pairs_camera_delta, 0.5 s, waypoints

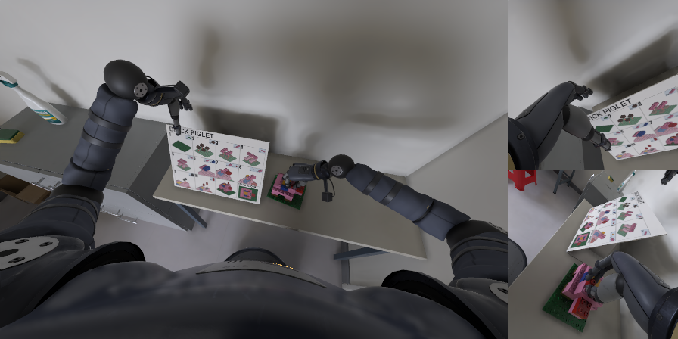R 155 66 694, -3 48 88, -95 -30 13, 6, tips 14 36 124, 24 55 125, 5 58 124, -11 43 56, -22 42 51. L -237 -169 569, 0 52 85, -9 85 -52, 96, tips 15 12 123, 21 -106 124, 4 -106 125, -13 -107 122, -28 -104 102. Base. Camera 1508, 0 -52 -85

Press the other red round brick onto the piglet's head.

R: position x=+0 y=+1 z=+0 rotation rx=+0.1 ry=+0.0 rz=+0.0 grip=-6 thumb thumb_x=+0 thumb_y=+2 thumb_z=-1 index index_x=+0 index_y=-1 index_z=+0 middle middle_x=+0 middle_y=-1 middle_z=+0 ring ring_x=+0 ring_y=+0 ring_z=+0 little little_x=+1 little_y=-1 little_z=+0 | L: position x=+0 y=-1 z=+1 rotation rx=-0.1 ry=+0.0 rz=+0.0
